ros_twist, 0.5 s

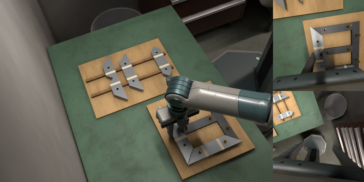R 361 -35 293, 0 0 -100, 0 -100 0, 128. L 430 625 52, 0 0 -100, -87 -48 0, 32. Base. Camera 447 1058 998, 12 -52 -84, -99 -12 -7

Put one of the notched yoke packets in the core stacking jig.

right_twist: {linear: {x: 0.000, y: 0.000, z: 0.000}, angular: {x: 0.00, y: 0.00, z: 0.00}}
right_gripper: {position: 0.128}
left_twist: {linear: {x: 0.000, y: 0.002, z: -0.015}, angular: {x: -0.01, y: 0.00, z: 0.00}}
left_gripper: {position: 0.023}
cmd_vel: {linear: {x: 0.000, y: 0.000}, angular: {z: 0.000}}
